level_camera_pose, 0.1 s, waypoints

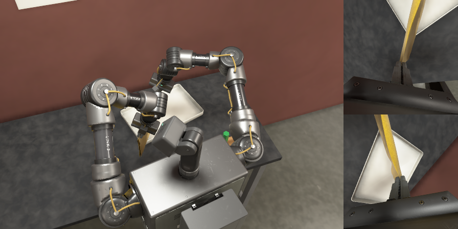R -50 1202 1079, -29 95 8, -92 -30 25, 2. L -115 1204 837, -29 96 7, 92 29 -25, 2. Base. Camera 1402, 2 78 62, 100 -2 0
R487801520471595508408470525002 L471801459471596507592529475002 B500500500

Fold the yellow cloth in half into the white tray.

R487800520472596507407471524000 L471801459472596507592529475000 B500500480
